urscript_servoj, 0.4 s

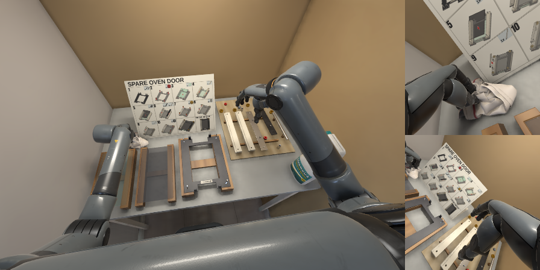R joints 7 39 -5 133 40 -89 15, 502 -240 248, 0 0 -100, 94 34 0, 85, tips 17 -4 123, 28 97 125, 6 97 125, -17 97 121. L joints 13 13 -5 80 6 -55 14, 619 302 -4, 0 0 -100, -100 -8 0, 0, tips 16 -36 125, 24 -53 126, 6 -51 126, -13 -48 121. Torso joints 761. Base. Camera 121 -10 674, 57 -8 -82, -14 -99 0
servoj([0.1257, 0.6797, -0.0922, 2.3264, 0.6906, -1.5613, 0.2614]) # right
rq_move(30) # right
set_thumb([0.017, -0.004, 0.123]) # right
set_index([0.028, 0.097, 0.125]) # right
set_middle([0.006, 0.097, 0.125]) # right
set_ring([-0.017, 0.097, 0.121]) # right
servoj([0.2256, 0.2227, -0.0878, 1.3890, 0.1034, -0.9611, 0.2381]) # left
rq_move(255) # left
set_thumb([0.016, -0.036, 0.125]) # left
set_index([0.024, -0.053, 0.126]) # left
set_middle([0.006, -0.051, 0.126]) # left
set_ring([-0.013, -0.048, 0.121]) # left
set_torso([0.761])
set_base([0.000, 0.000, 0.0000])

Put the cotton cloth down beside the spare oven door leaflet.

servoj([0.1261, 0.6797, -0.0922, 2.3255, 0.6909, -1.5611, 0.2610]) # right
set_thumb([0.017, -0.004, 0.124]) # right
servoj([0.2804, 0.2395, -0.0763, 1.3733, 0.1269, -0.9911, 0.2308]) # left
set_thumb([0.023, -0.078, 0.103]) # left
set_index([0.022, -0.028, 0.113]) # left
set_middle([0.006, -0.037, 0.118]) # left
set_base([0.000, 0.000, -0.0001])
